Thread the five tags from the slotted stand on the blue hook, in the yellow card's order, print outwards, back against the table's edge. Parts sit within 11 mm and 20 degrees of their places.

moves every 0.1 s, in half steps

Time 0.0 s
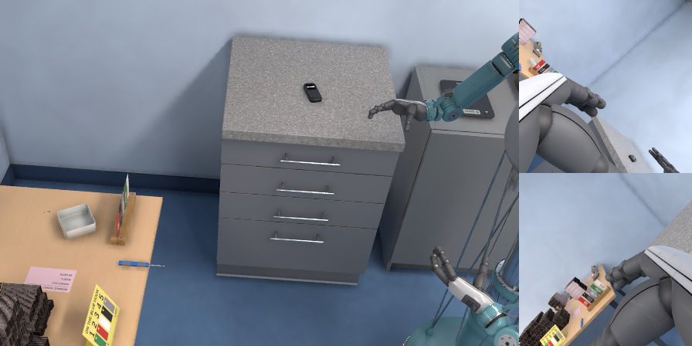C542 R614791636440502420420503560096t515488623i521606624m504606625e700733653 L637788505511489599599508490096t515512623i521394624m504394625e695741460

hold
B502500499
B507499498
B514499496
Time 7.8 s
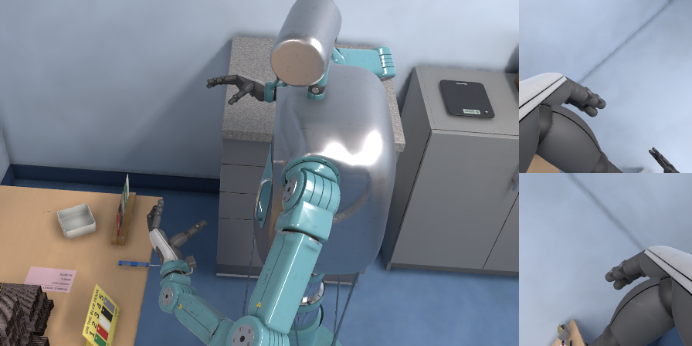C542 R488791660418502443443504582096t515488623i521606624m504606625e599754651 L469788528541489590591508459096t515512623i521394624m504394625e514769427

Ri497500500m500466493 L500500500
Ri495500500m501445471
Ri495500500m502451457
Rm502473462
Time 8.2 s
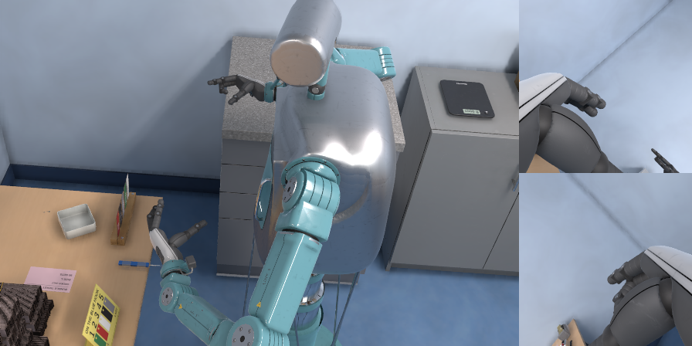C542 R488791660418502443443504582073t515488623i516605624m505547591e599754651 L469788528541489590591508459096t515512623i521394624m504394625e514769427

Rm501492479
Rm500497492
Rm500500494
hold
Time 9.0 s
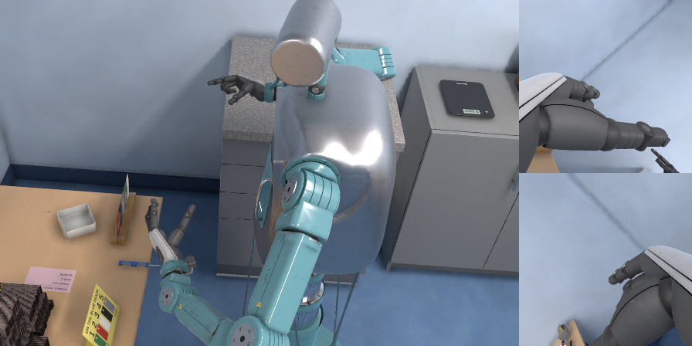C542 R488791660418502443443504582072t515488623i515605624m506544574e599754651 L469788528541489590591508459087t559481621i523379617m504380623e514769427

Lt502417453i503480483m500472484
Lt480445467i502489489m500479484
Lt480476487i501495495
Lt488494500i501500500m500502502
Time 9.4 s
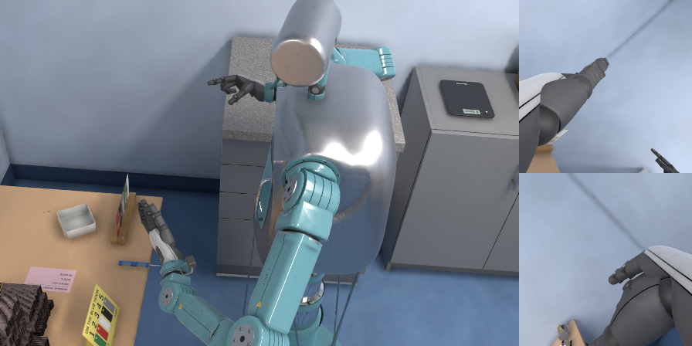C542 R488791660418502443443504582072t515488623i515605624m506544574e599754651 L469788528541489590591508459030t560399576i526359601m504349604e514769427

Lt494506509i502511509m501542522
Lt490513515i502521516m501594508
Lt482519515i502526517m501601461
Lt480516510m501565442
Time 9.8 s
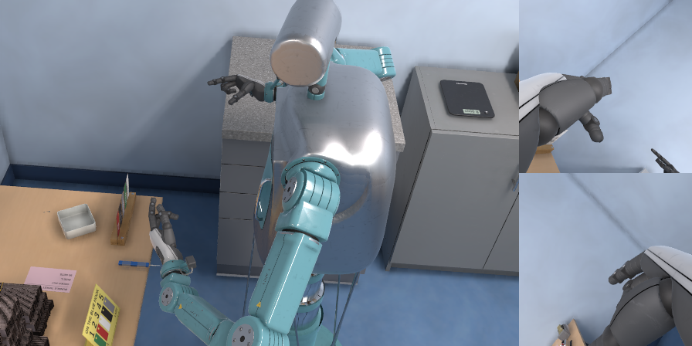C542 R488791660418502443443504582072t515488623i515605624m506544574e599754651 L469788528541489590591508459000t548411591i528379616m505442612e514769427

Lt484510506
Lt492505501i500505502
Lt498503501m500500493
Lt500502500m500499495
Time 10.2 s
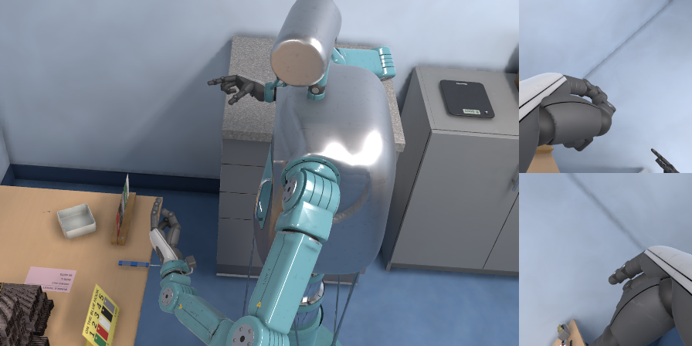C542 R488791660418502443443504582072t515488623i515605624m506544574e599754651 L469788528541489590591508459000t533421595i529390621m505461566e514769427

Rt500502501i500494502 Lt500502500
R495504494503498497500t500507502i500487502 L500510497497498500500
R487508487507494496500t500512501i500484501 L503524495493494501500
R479514478515488493500t500512501i500488500 L504542489486490501500
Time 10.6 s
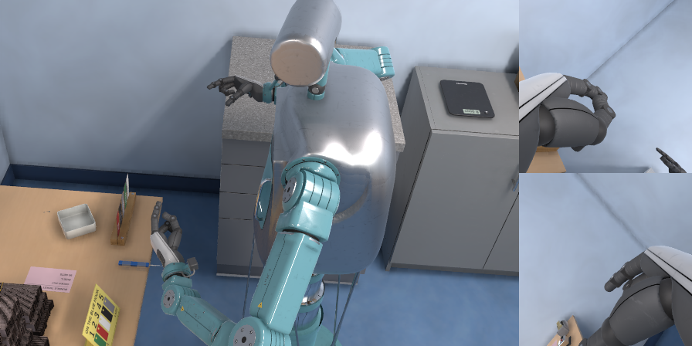C542 R487792658419505442442502581059t515493624i515592626m506544574e599754652 L469791527540491591592507461000t533422595i529390622m505460564e515769426

R472520469520484489500t500510500i500491500 L506556485481488502500
R464524462523480487500i500489500 L506574482476484502500
R461526459524478485500i500489500 L508586481473480502500
R460528458526478484500t500502498i500489500 L509590480470478501500
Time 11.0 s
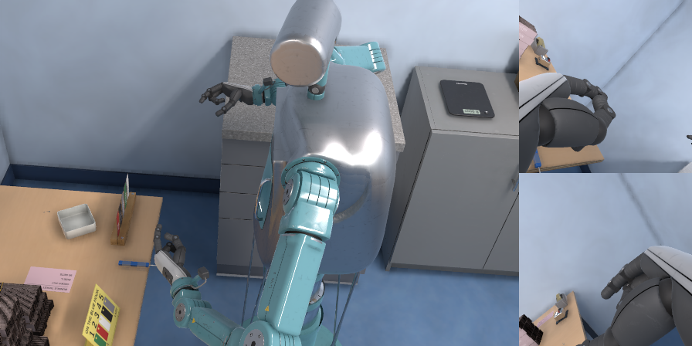C542 R480798650430523433430495571041t515504625i515578626m506544574e593755658 L470808523527509596596502472000t533422595i529390622m505460564e520770425

R460526458526478484500t500507499i500488500 L509590480470478501500
R459526456526478484500t500510500i500487500 L509592480470480501500
R459526456524478485500t500511500i500488500 L510592481470480501500
R459526456524478485500t500511500i500493500 L509592482471478503500
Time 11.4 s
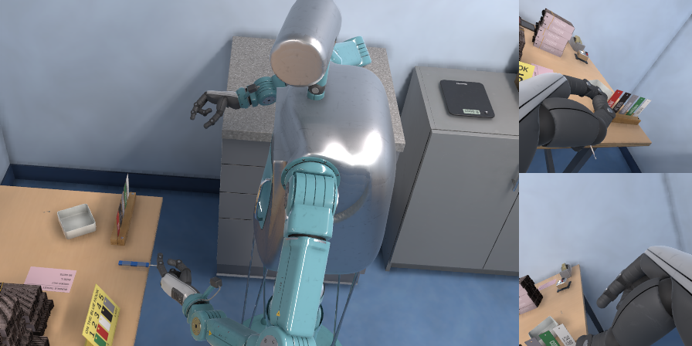C542 R471805640445543429419492558023t515515625i515563626m506544574e583755665 L472828519513530595599499487000t533422595i529390622m505460564e528774427

R460528455526478484500t500511500i500496500 L509590482471478503500
R459528453526476484500t500511500 L509582482473480502500
R459528453526478484500t500512500 L507568486476484502500
R458526455526478484500t500503499i500496498 L504552489481488502500
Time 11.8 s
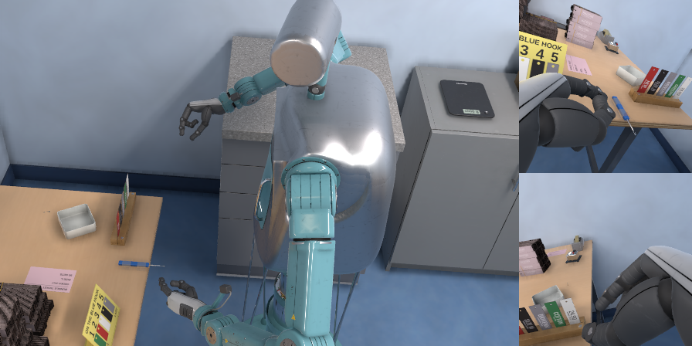C542 R464811631462561431410492543009t515528625i515561626m506544574e569755672 L473845516500546589600500500000t533422595i529390622m505460564e539782433

R458526455524478485500t501511497i502487496m500500498 L502536493488492502500
R459526456525478487500t500503500i500501500m500500501 L502518496493496501500
R461526459525480487500t500505499i500498499m500499500 L500506500497498500500
R464524460523480487500t501512497i502492497m500500498e423510504 L500500500
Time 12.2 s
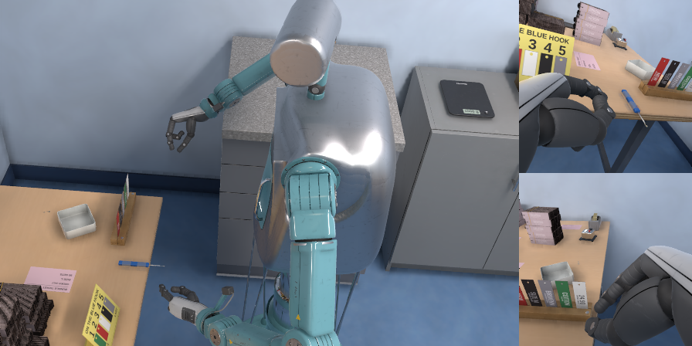C542 R456817622479576438404495527000t516534623i516555624m506543574e550755677 L473848515497550587600500503000t533422595i529390622m505460564e542784435

R467524463521482488500t499500501i499505501m500500501e434520495
R472520466517484489500t499497502m500500501e447524489
R478512474512488493500e463520489
R489506483507492496500
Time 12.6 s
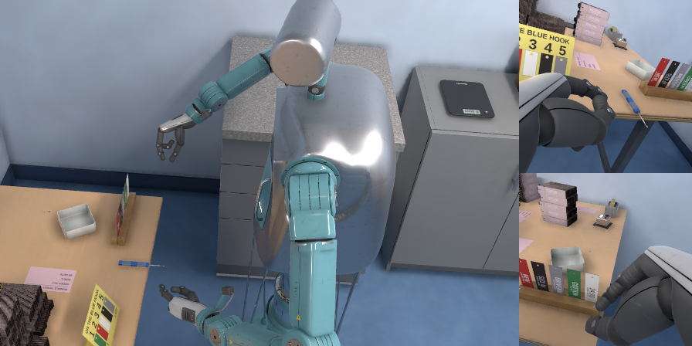C542 R451821616490583446401500517003t515534625i516560625m506544574e539759675 L473848515497550587600500503000t533422595i529390622m505460564e542784435

R495502494t500499500
hold
hold
hold
R482504494 L498510510500498500500
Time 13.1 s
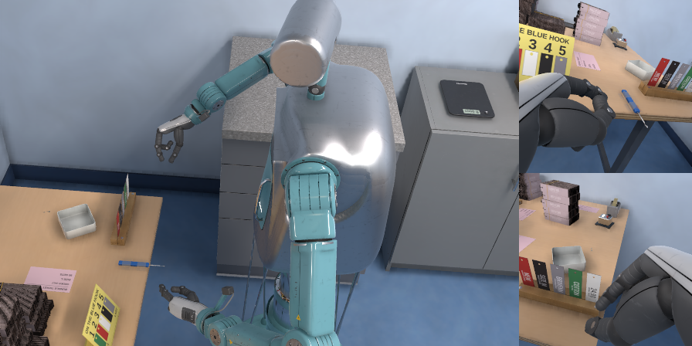C542 R451822616491584446401500516004t515533624i516561625m506544574e538760675 L473848515497550587600500503000t533422595i529390622m505460564e542784435

R460508489 L497522521
R434516482 L492534535503496500500
R417520478 L490542542503494500500
R410522473 L491548546503492500500
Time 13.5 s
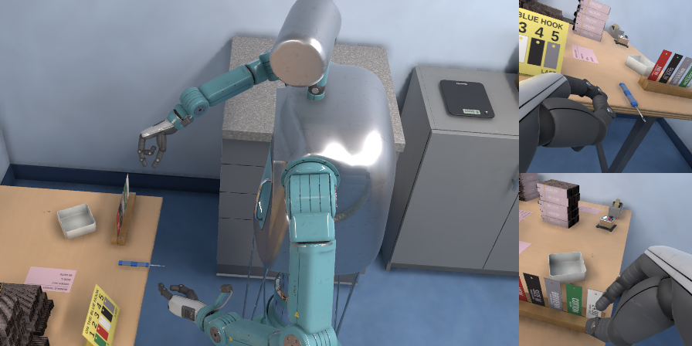C542 R436825612491584446401500516004t515533624i515561625m506544574e529768669 L471856522494549587600500506000t533422595i529390622m505460564e542791443

R413520473500500500500 L492546543503492500500
R431516479 L492536535
R453510487 L495524525502496499500
R478506495 L497512513
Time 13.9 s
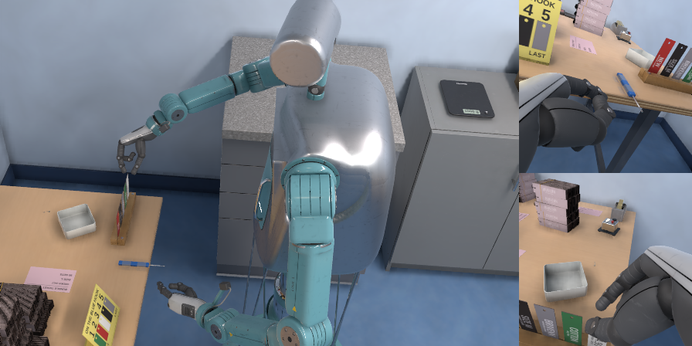C542 R423828608491584446401500516004t515533624i515561625m506544574e517774661 L470862529491547588599500510000t533422595i529390622m505460564e541797454

R493502498500500500500
hold
hold
hold
R498514494
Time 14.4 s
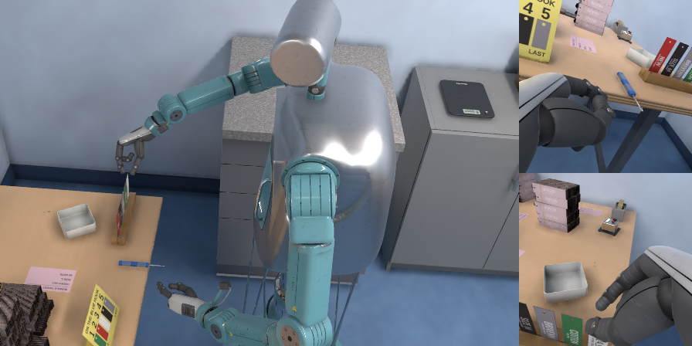C542 R423828608492584446401500516004t515533624i515561625m506544574e516774660 L470863529491547588599500510000t533422595i529390622m505460564e541797454

R497526487
R496534480
R496534480t500503500i500498500
R496530483t500505500i500496500
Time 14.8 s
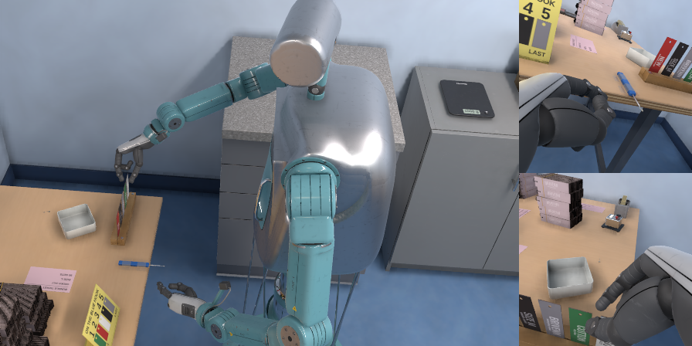C542 R422834604492584446401500516003t515533624i516560625m506544574e515778656 L470863529491547588599500510000t533422595i529390622m505460564e541797454

R497524484t500505500
R500514490t500505500i500495500
R500506497t500505500i500495500
Rt500505500i501495500
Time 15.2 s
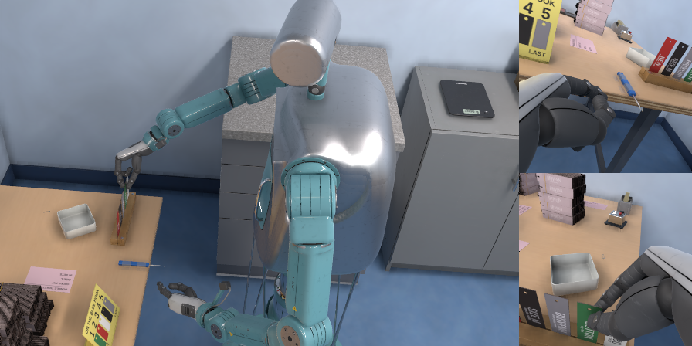C542 R422838602491584446401500516000t515540625i516555626m506543574e514780654 L470863529491547588599500510000t533422595i529390622m505460564e541797454

Rt500501500
Rt501505498i501495498m500500499
Rt501509496i501491496m500500497
Rt501511496i501490496
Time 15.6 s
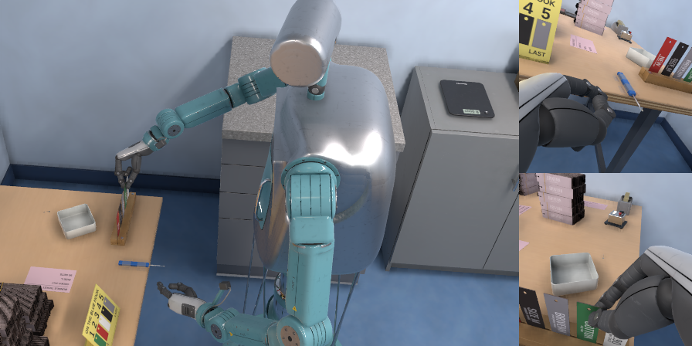C542 R422838602491584446401500516000t515541624i516553625m506544572e514780654 L470863529491547588599500510000t533422595i529390622m505460564e541797454

Rm500500497
Rm500500497
R500490500m500500497
R500474500m500500497
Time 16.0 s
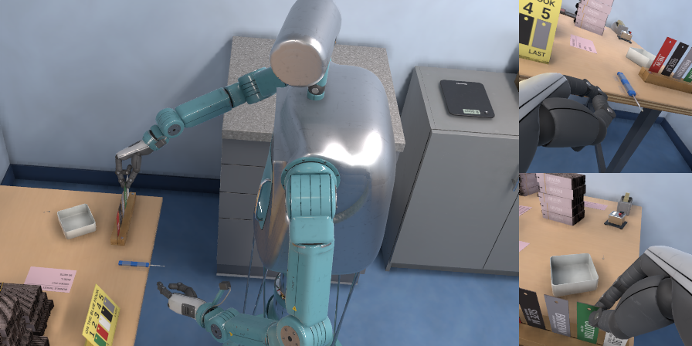C542 R422837602492584446401500516000t515542624i516553625m506544569e514780654 L470863529491547588599500510000t533422595i529390622m505460564e541797454

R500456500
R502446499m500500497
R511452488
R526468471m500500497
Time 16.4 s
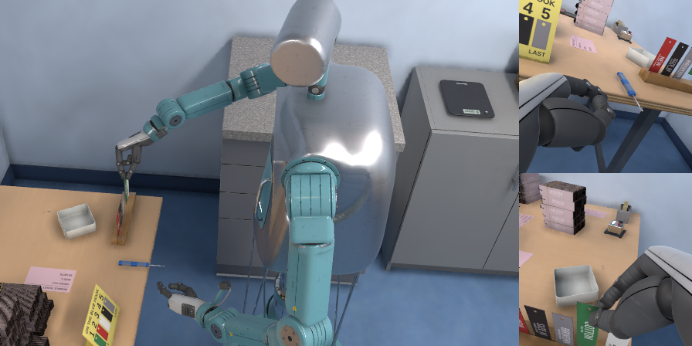C542 R423827601491584446401500516000t515542624i516553625m506544566e515777657 L470863529491547588599500510000t533422595i529390622m505460564e541797454

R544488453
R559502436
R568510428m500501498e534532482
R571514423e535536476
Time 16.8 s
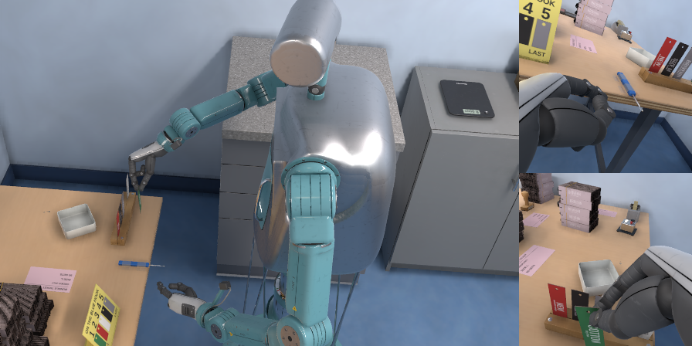C542 R434827590491584446401500516000t515542624i516553625m506544564e522782655 L470863529491547588599500510000t533422595i529390622m505460564e541797454

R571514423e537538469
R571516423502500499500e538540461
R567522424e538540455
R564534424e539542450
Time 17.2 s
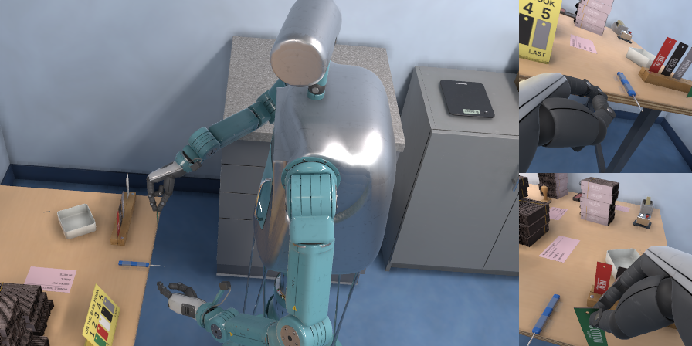C542 R450831572491584447401500516000t514542624i516553625m506545563e529790647 L470863529491547588599500510000t533422595i529390622m505460564e541797454

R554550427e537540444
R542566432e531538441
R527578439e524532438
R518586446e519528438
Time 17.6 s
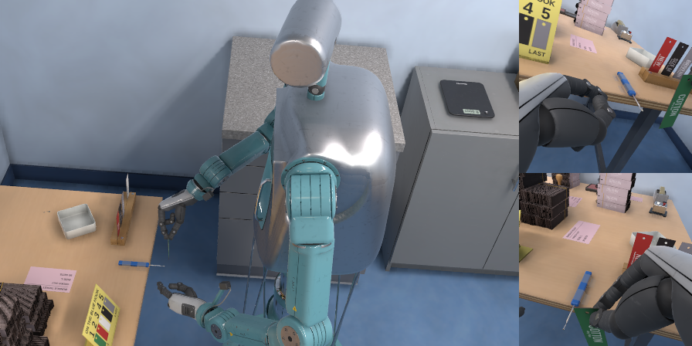C542 R458845558492584447401500516000t514542624i516553625m506545563e536798635 L470863529491547588599500510000t533422595i529390622m505460564e541797454

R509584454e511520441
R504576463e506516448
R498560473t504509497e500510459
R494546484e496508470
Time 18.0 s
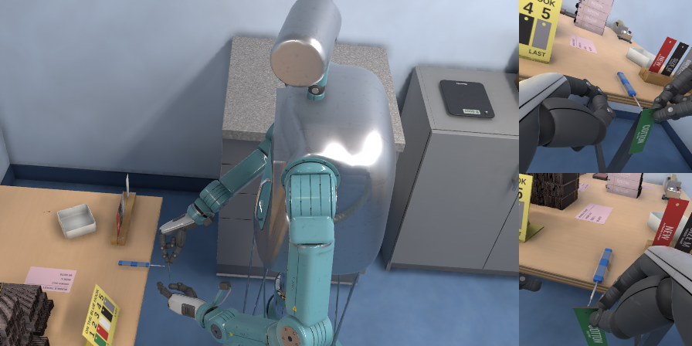C542 R458860551492584446401500516000t515542624i516552625m506545563e537802624 L470863529491547588599500510000t533422595i529390622m505460564e541797454

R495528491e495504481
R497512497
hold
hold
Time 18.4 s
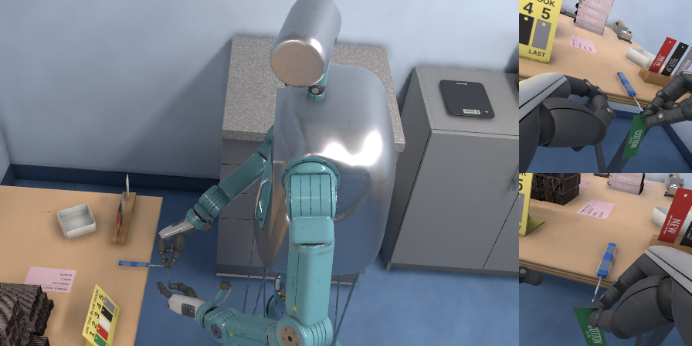C542 R458862550492584447401500516000t515542624i516552625m506545563e536802621 L470863529491547588599500510000t533422595i529390622m505460564e541797454

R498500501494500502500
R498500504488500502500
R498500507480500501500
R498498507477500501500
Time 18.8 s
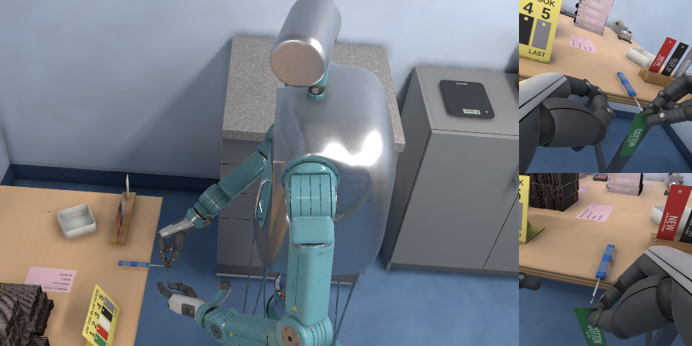C542 R457862551491578438401501516000t515542624i516552625m506545563e537802623 L470863529491547588599500510000t533422595i529390622m505460564e541797454

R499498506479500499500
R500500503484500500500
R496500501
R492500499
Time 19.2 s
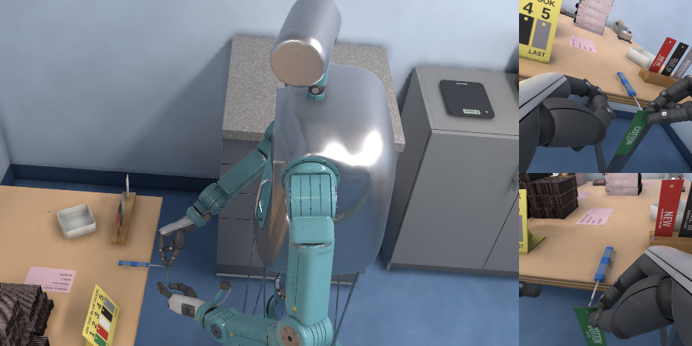C542 R457862551491572431401502516000t515542624i516552625m506545563e536801625 L470863529491547588599500510000t533422595i529390622m505460564e541797454

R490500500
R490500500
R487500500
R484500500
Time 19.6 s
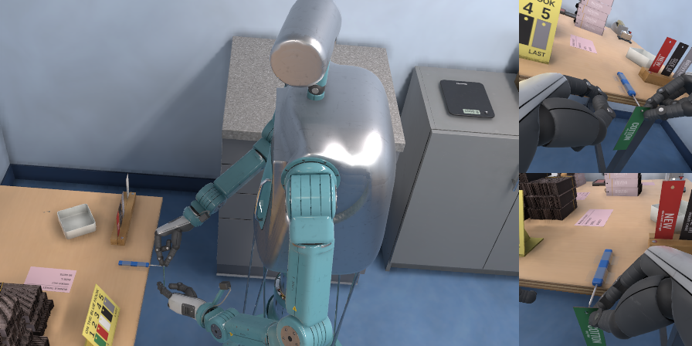C542 R454862551491572432401502516000t515542624i516552625m506545563e534801625 L470863529491547588599500510000t533422595i529390622m505460564e541797454

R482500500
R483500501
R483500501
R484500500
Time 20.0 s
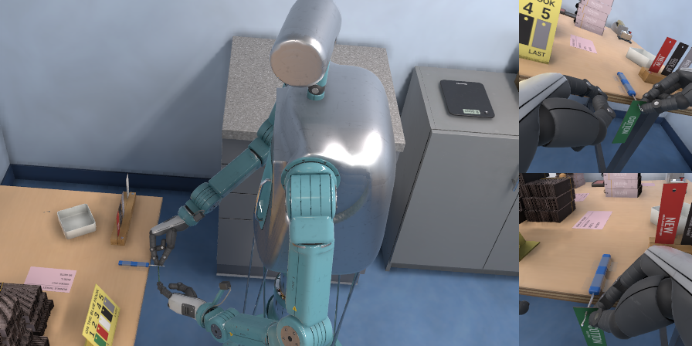C542 R451862551491572432401502516000t515542624i516552625m506545563e531801625 L470863529491547588599500510000t533422595i529390622m505460564e541797454

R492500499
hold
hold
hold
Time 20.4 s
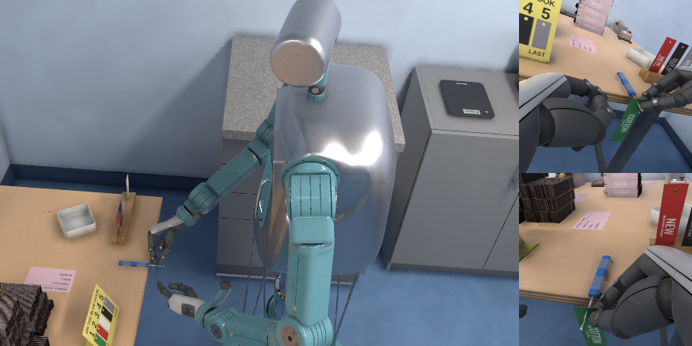C542 R450862551491572432401502516000t515542624i516552625m506545563e530801624 L470863529491547588599500510000t533422595i529390622m505460564e541797454

Rt502505498i501496498 L503506513501498502500
Rt500501500i500499500 L506510523504494502500
R503500500t500499500i500501500 L508512532504492502500
Rt500498500i500501500 L508512532504494502500
